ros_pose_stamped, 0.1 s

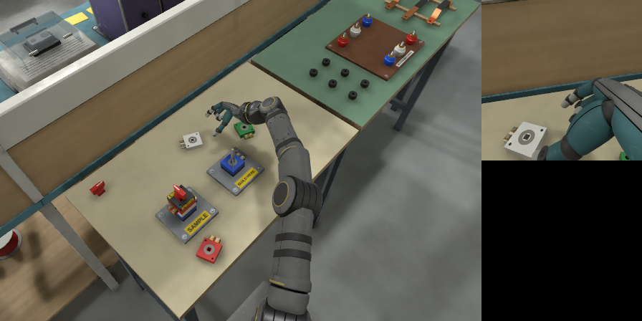R 599 -323 77, 35 68 -64, 89 -46 0, 45, tips 13 0 105, 12 79 105, 5 37 62. Base. Camera 22 169 950, 39 -42 -82, -72 -69 1
pose: {position: {x: 0.5992, y: -0.3227, z: 0.0769}, orientation: {x: -0.774, y: -0.472, z: -0.359, w: 0.221}}
gripper: {position: 0.0452}
thumb: {thumb_x: 0.0126, thumb_y: -0.0001, thumb_z: 0.1046}
index: {index_x: 0.0124, index_y: 0.0786, index_z: 0.1053}
middle: {middle_x: 0.0053, middle_y: 0.0368, middle_z: 0.0624}
base: {forward: 0.0000, left: 0.0000, turn_left: 0.000}

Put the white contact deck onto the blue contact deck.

pose: {position: {x: 0.6080, y: -0.3134, z: 0.0494}, orientation: {x: -0.776, y: -0.471, z: -0.359, w: 0.220}}
gripper: {position: 0.0453}
thumb: {thumb_x: 0.0125, thumb_y: 0.0000, thumb_z: 0.1046}
index: {index_x: 0.0125, index_y: 0.0791, index_z: 0.1053}
middle: {middle_x: 0.0054, middle_y: 0.0368, middle_z: 0.0625}
base: {forward: 0.0000, left: 0.0003, turn_left: 0.000}
